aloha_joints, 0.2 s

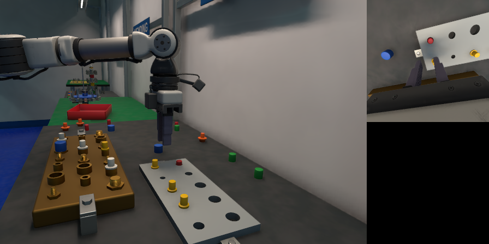R joints -46 98 87 78 82 95 150, 834 71 80, 0 -1 -100, -4 -100 1, 27. Torso joints 584. Base. Camera 623 -459 256, 43 87 -23, 90 -44 3
[-0.810, 1.716, 1.514, 1.357, 1.431, 1.651, 2.620, 0.24, 0.584, 0.000, 0.000, 0.000]

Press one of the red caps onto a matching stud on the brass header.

[-0.726, 1.691, 1.543, 1.248, 1.460, 1.624, 2.650, 0.24, 0.584, 0.000, 0.000, 0.000]
